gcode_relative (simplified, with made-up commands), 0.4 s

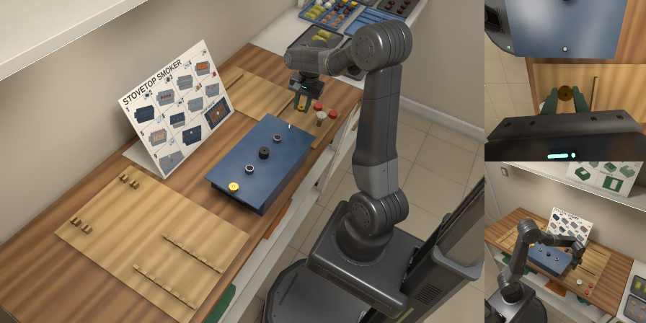R 439 -304 125, 0 0 -100, 100 8 0, 28. Base. Camera 95 743 1036, 31 -58 -75, -84 -54 7

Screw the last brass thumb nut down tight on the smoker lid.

G91 G1 X0.4 Y27.0 Z18.6 A0.2 B0.0 C16.6 S0.0
